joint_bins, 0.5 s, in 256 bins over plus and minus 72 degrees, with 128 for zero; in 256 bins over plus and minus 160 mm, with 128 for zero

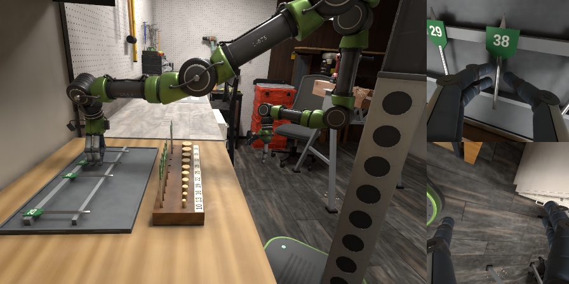R joints 5 -10 101 12 -106 19, 416 -229 691, 37 -5 -93, 84 -41 36, 126, tips 0 -75 146, 12 74 147, -12 74 147. L joints 31 49 38 25 -85 99, 634 540 826, -21 16 -96, 63 -73 -26, 14, tips 0 17 145, 12 -15 146, -12 -15 147. Torso joints 595. Base. Camera -89 927 1177, 53 -78 -34, -81 -58 6

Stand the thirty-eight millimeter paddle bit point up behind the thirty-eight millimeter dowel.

128 128 128 128 128 128 255 128 128 128 128 128 128 128 128 128 128 128 128 128 128 128 1 128 125 128 128 136 128 128 133 128 128 128 128 128
